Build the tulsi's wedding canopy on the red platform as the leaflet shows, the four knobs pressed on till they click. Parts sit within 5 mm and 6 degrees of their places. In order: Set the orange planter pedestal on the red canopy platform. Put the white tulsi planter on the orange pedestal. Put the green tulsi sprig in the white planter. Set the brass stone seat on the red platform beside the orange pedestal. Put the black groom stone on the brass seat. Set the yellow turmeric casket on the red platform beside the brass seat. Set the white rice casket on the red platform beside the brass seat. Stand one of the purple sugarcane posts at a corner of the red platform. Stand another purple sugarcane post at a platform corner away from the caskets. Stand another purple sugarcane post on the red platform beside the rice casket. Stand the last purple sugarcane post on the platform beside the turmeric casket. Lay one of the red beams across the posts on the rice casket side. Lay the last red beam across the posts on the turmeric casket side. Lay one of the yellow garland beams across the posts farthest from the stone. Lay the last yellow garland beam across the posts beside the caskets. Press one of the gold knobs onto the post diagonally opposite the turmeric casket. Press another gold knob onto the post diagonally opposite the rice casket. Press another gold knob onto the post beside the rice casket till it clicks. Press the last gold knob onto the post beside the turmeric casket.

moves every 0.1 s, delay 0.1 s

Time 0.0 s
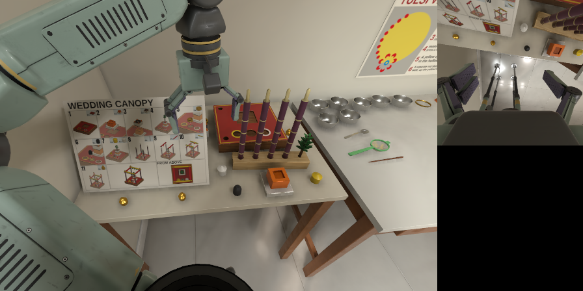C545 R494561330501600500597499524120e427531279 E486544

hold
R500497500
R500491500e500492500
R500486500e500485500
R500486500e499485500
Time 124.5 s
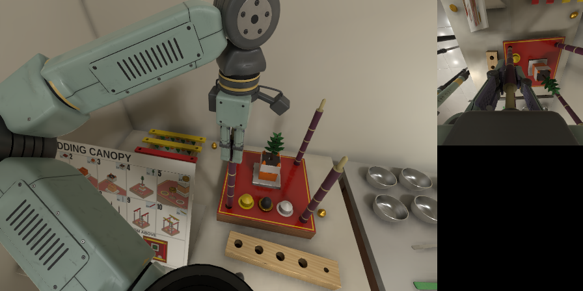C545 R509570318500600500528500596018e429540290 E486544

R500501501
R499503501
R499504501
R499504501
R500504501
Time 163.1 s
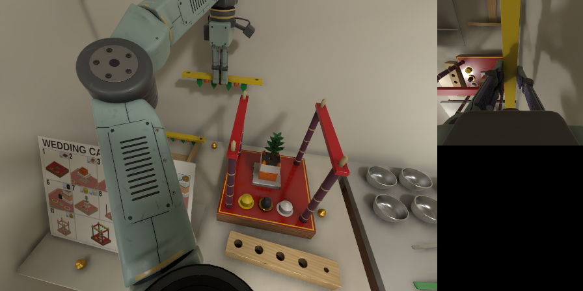C545 R506559389500600500522500598023e465530314 E486544

R554474474500499500500
R554476471
R552481469e521494503
R549491469e516500505
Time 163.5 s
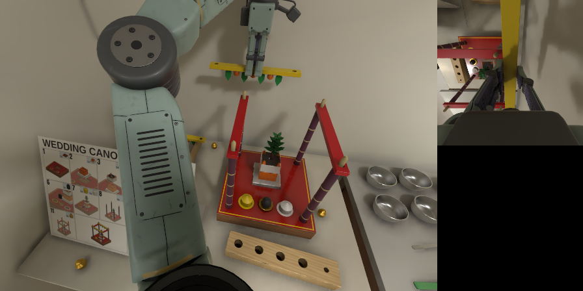C545 R528549378499600500521500598023e475524314 E486544

R545502471e512502504
R533515478e504504504
R522524484
R510523493
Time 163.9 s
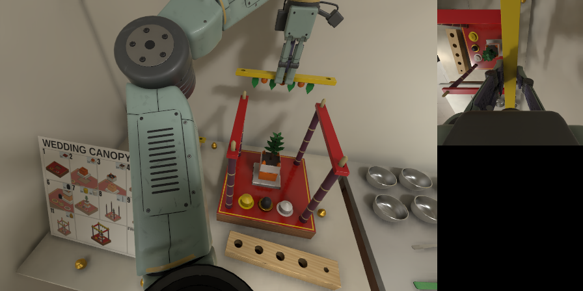C545 R545551367499600500521500598023e480524315 E486544

R503516498
R501509500
R500505500
hold
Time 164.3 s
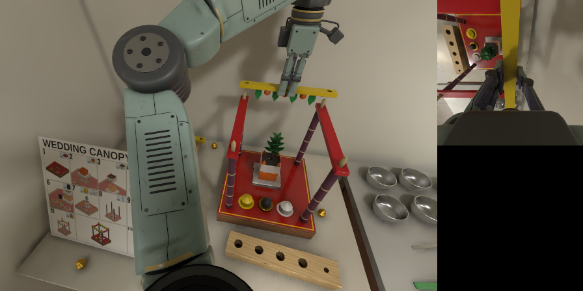C545 R547557365500600499521501598023e478527317 E486544

hold
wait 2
R500501500
R500502501
R500503501
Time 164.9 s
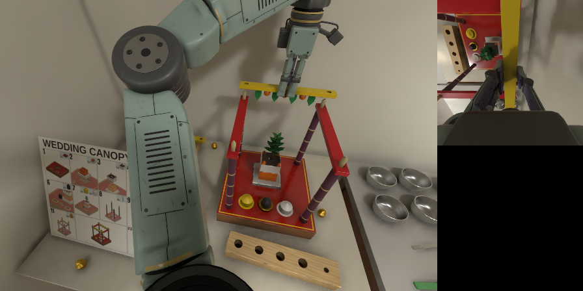C545 R547558365500600500521501598023e478527317 E486544

R500504500
R500504500
R500505500
R500505500
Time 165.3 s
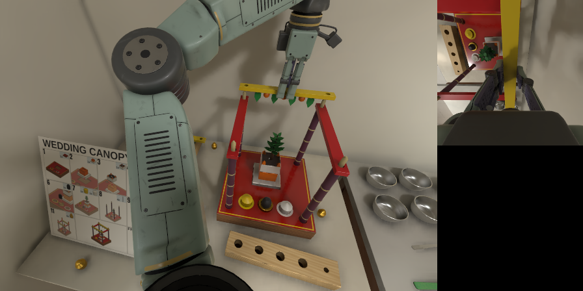C545 R547559366500600500521500598023e477528317 E486544

R500505500
R500505500
R500505500
R500506500
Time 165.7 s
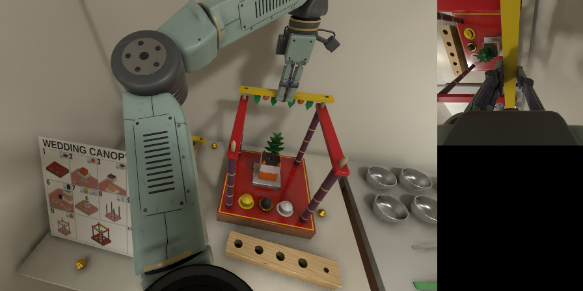C545 R547562366500600500520501598023e476528317 E486544

R500505500
R500505500
R500505500
R500505500
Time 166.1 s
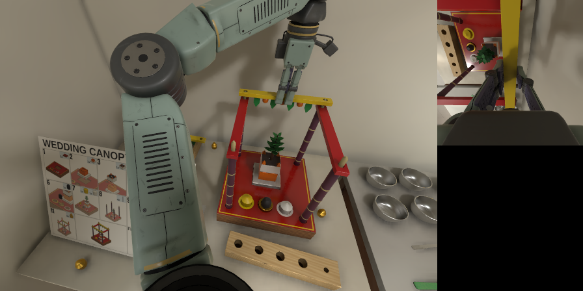C545 R547564366500600499521501598023e476529318 E486544

R500505500
R500505500
R500505500
hold
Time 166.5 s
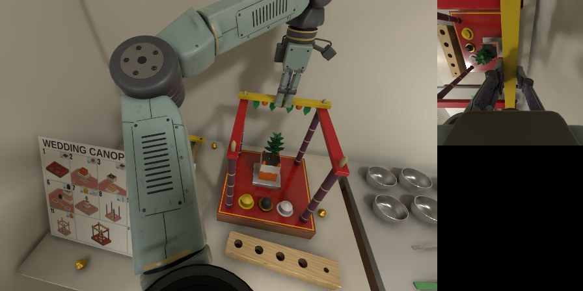C545 R547566366500600500521500598023e475530318 E486544

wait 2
R500500500
R500500500501500501517
R500499500
hold
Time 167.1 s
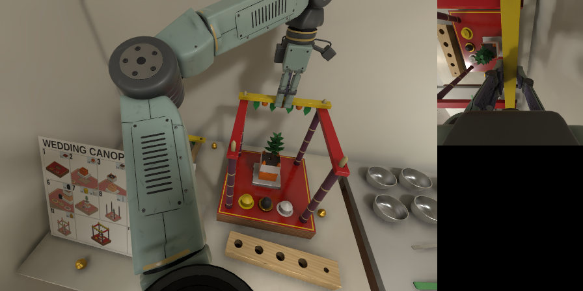C545 R547566366500600500521500598023e475530318 E486544

hold
hold
hold
R500499500
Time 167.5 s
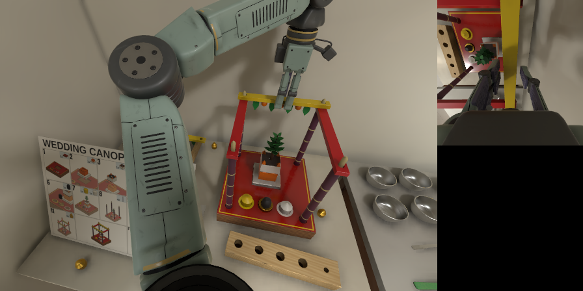C545 R547566366500600500521500598040e475530318 E486544

R498492500
R495484501
R485480503
R473480506500500499503
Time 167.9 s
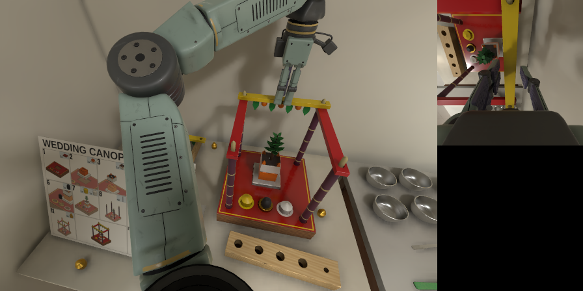C545 R545562366500600501521500598040e475529317 E486544

R457482510
R448486512
R441490515
R439495518
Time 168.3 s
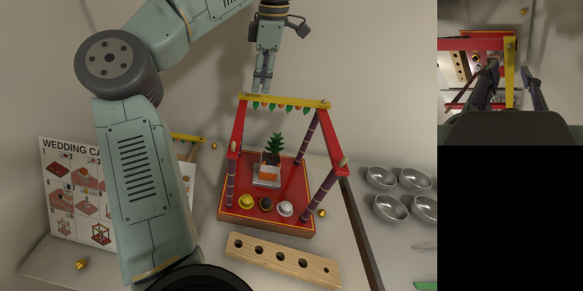C545 R527555370501600501521499598043e467527313 E486544

R441508523
R447522526
R453536526500501501500
R458545523
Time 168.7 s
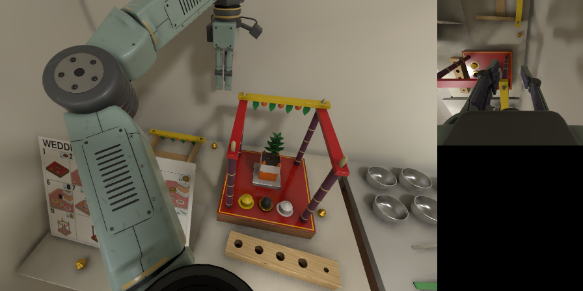C545 R504560380501600500521499598043e456531311 E486544

R461550521500501501500
R463552520500501501500
R463553519
R463552517
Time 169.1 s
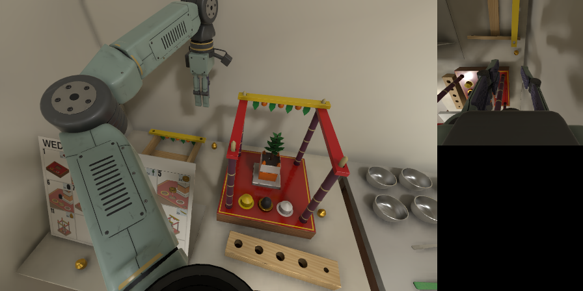C545 R488581388500600500522500597043e448542311 E486544

R465550516501501500500
R468548515
R473542512500501501500
R477535509
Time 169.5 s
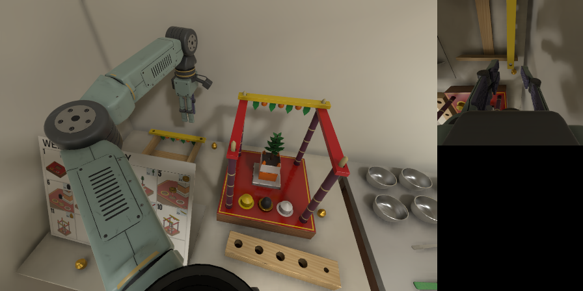C545 R473601395500600500523500597043e442553311 E486544

R484523506
R490515503501500500500
R495508502
R498504501
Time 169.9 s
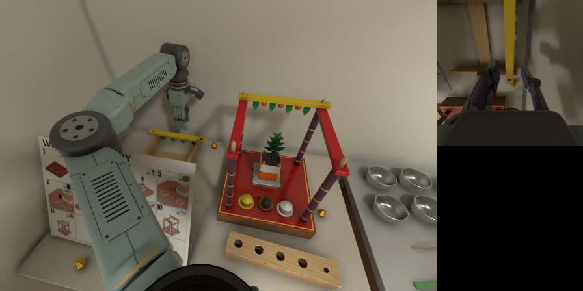C545 R467611397500600500524500597043e440559311 E486544

hold
R500500500
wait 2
Re502491500
Re504479498
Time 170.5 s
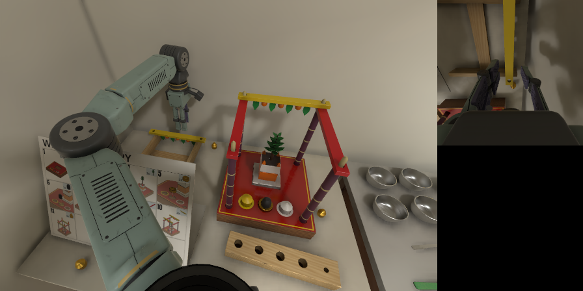C545 R467611397500600501524499597043e440559311 E486544

Re507471497
Re509470497
Re511470497
Re513472498
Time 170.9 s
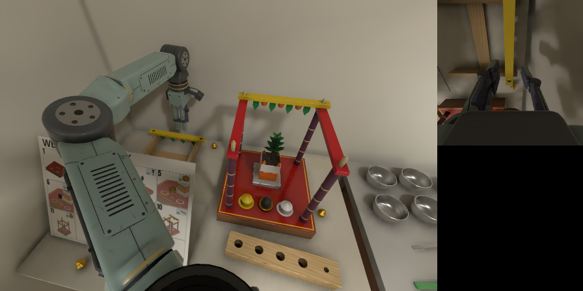C545 R467611397499600501524500597043e443549310 E486544

R500500500e515473499
Re517474499
Re518476499
Re519479500
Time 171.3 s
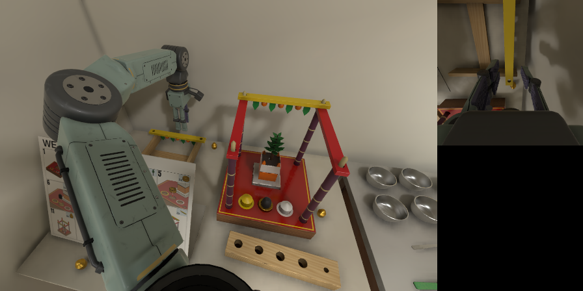C545 R467611397499600501524500597043e449538309 E486544

hold
hold
hold
R495509500
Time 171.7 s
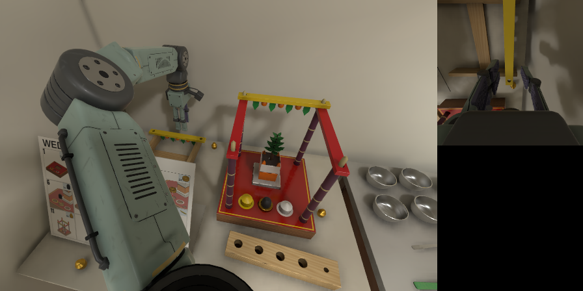C545 R467611397499600501524499597043e454532309 E486544

R490517500499500500500e490515503
R487522501499500499500e485522503
R488522502e485523503
R489520502e487522502
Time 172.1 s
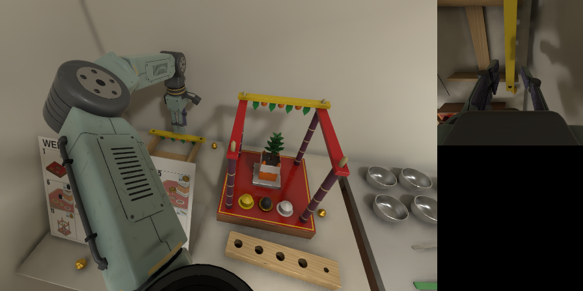C545 R464617398500600500524500597043e450537310 E486544

R490518502e488521502
R490517502e489521502
R491515502e491518501
R493514502e494515501
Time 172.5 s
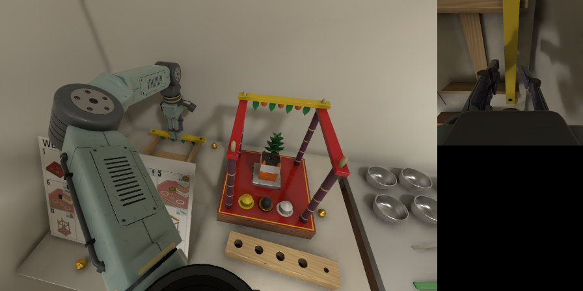C545 R459625399500600500524500597043e445546311 E486544

R494511502
R496507501
R498502500
hold
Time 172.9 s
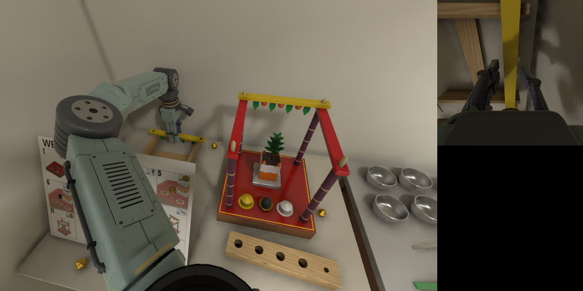C545 R457629399500600500524500597043e444551311 E486544

R500499500500500500472
R500500500
hold
hold
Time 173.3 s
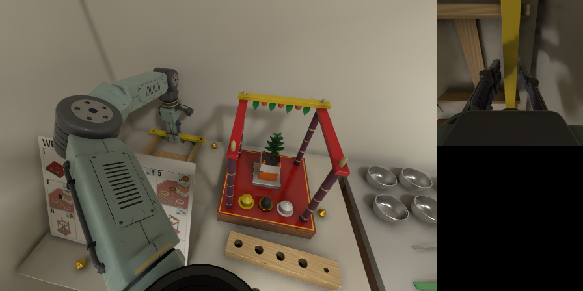C545 R457629399500600500524500597034e444551311 E486544

hold
hold
hold
hold
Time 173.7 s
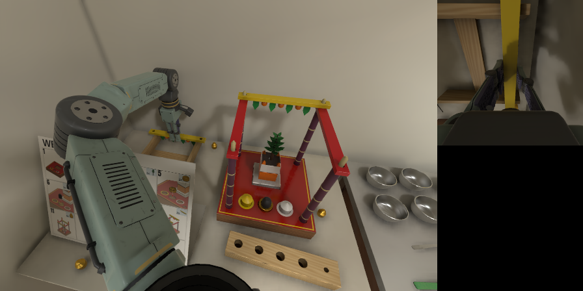C545 R457629399500600500524500597023e443551311 E486544

hold
hold
R500493500
R500486500
R500482500
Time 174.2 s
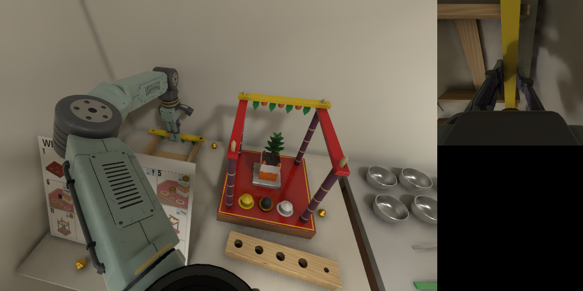C545 R457627399500600500524500597023e444550311 E486544

R500482500
R500478500
R501473499
R504463495
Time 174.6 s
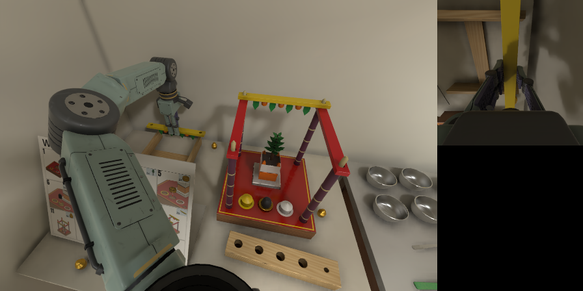C545 R457619399500600500524500597023e444547310 E486544

R507456489e494488490
R511449482e486495486
R514448475e483498485
R518446470e487488481
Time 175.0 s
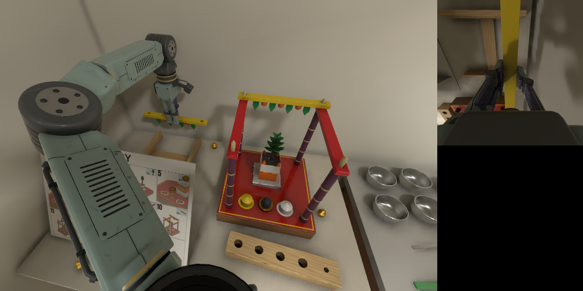C545 R460600394500600500524499597023e442542306 E486544

R520448467e491484481
R522449463e492483481
R524451461e494483481
R526455460499499500500e494488485
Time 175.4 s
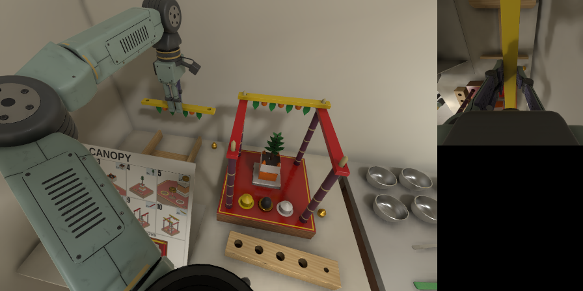C545 R469579380500600501524499597023e437536298 E486544

R528456458e497486485
R529460458
R533462456e501485486
R537466455e501491492
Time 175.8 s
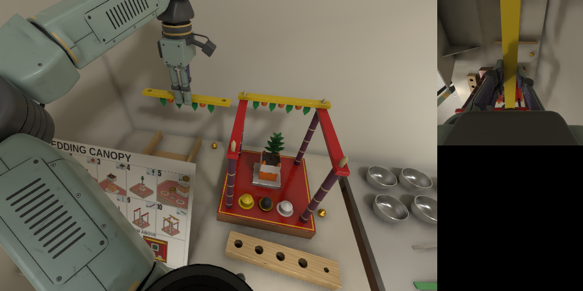C545 R480561362500600501523499597023e435529290 E486544

R538472455499499500500e503489493
R543477455e506489496
R547480455e509493504
R549484457499499499500e512491506
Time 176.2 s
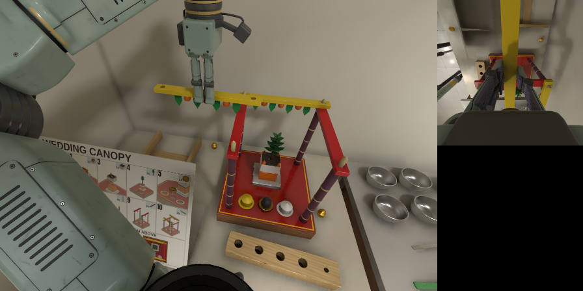C545 R499548341499600501522499598023e437524287 E486544

R549487459e516489507
R551491459e519492514
R553495460e522497522
R550503463e523500524
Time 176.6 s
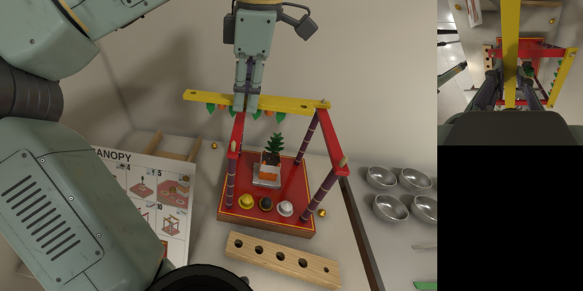C545 R517545327499600501521499598023e442521290 E486544

R546512466499499499500e523503524
R534522475e517513526
R523528483e510517524
R511524492e503514514
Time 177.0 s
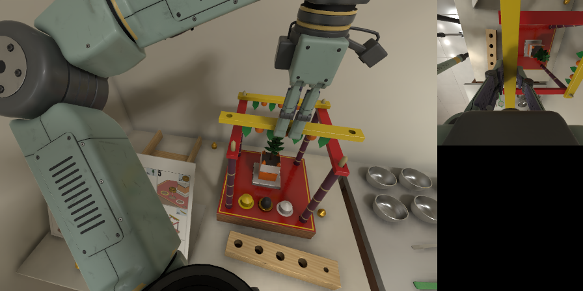C545 R534550314499600500520500598023e451522300 E486544

R505517496
R502510499
R501505500
hold
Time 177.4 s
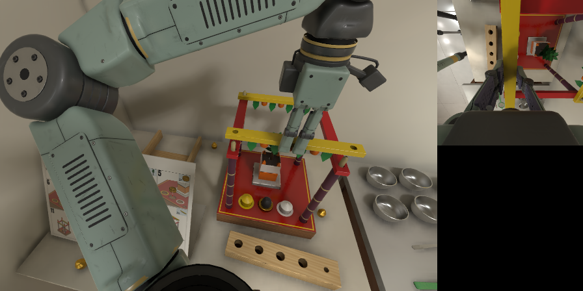C545 R536557313500600500520500598023e451526303 E486544

R499500500
hold
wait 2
R501501500
R501502500
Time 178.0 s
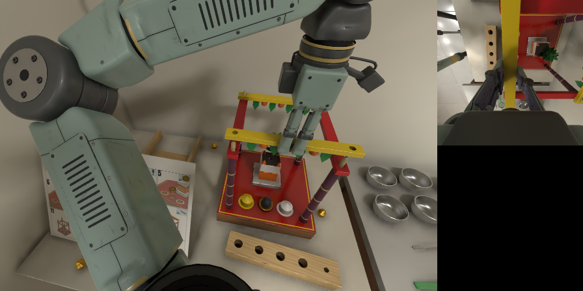C545 R536557313500600500520500598023e451526303 E486544

R500503500
R500503500
R500504500
R500505500
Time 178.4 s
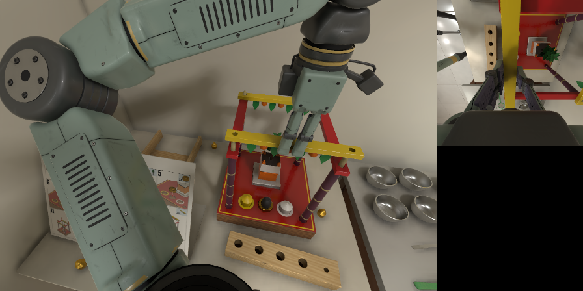C545 R536558313500600500520500598023e451527304 E486544

R500505500
R500505500
R500505500
R500505500
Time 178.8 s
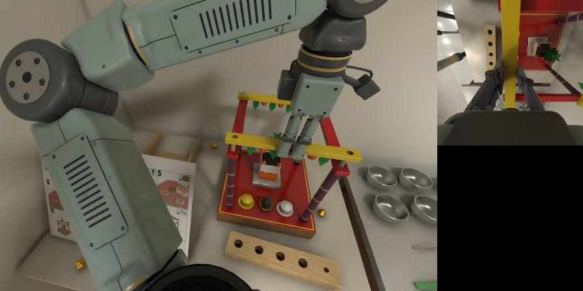C545 R536560313500600500520500598023e451527304 E486544

R500505500
R500505500
R500505500
R500505500
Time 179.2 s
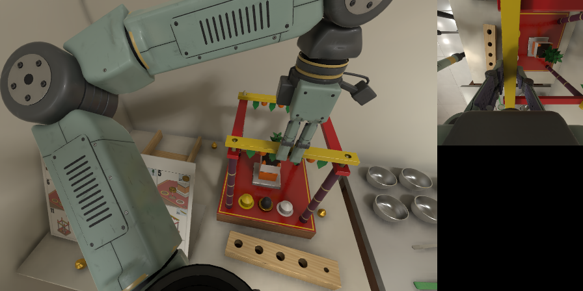C545 R536563313500600500520500598023e450528304 E486544

R500505500
R500505500
R500505500
R500505500
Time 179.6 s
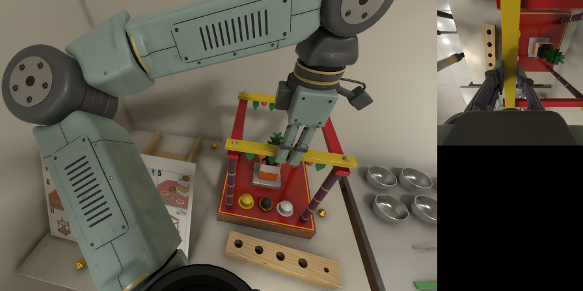C545 R536565313500600500520500598023e450529305 E486544

R500504500
hold
hold
R500501500
R499500500500500501517
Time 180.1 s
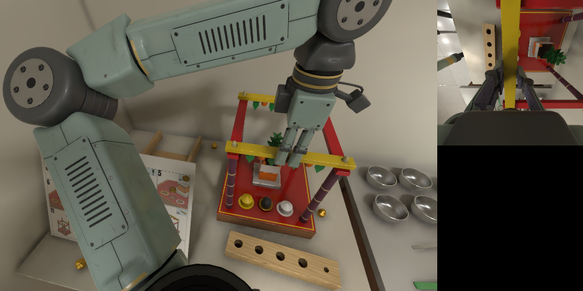C545 R536566313501600500520500598023e449530305 E486544

hold
hold
hold
hold
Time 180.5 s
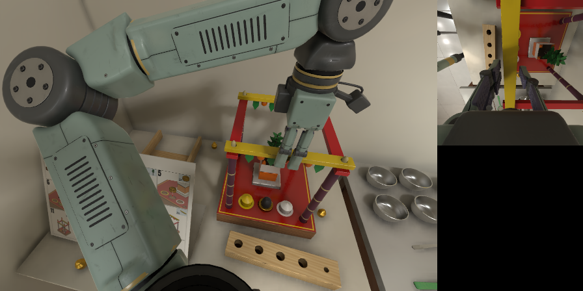C545 R536566313500600500520500598040e450530305 E486544

hold
R500498500
R500491500
R499483500501500500500
R495474497
